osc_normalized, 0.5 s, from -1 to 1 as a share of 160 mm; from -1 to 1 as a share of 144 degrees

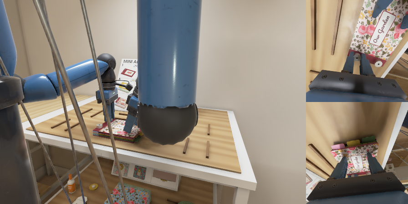R 335 -33 44, 1 34 -94, -100 1 0, 60. L 375 88 45, 0 0 -100, -99 -12 0, 21. Base. Camera -222 -291 316, 92 29 -28, 30 -95 1

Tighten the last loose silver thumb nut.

[0.000, 0.000, 0.000, 0.000, 0.000, 0.000, -0.27, 0.000, 0.000, 0.000, 0.000, 0.000, -0.447, 0.64, 0.000, 0.000, 0.000]
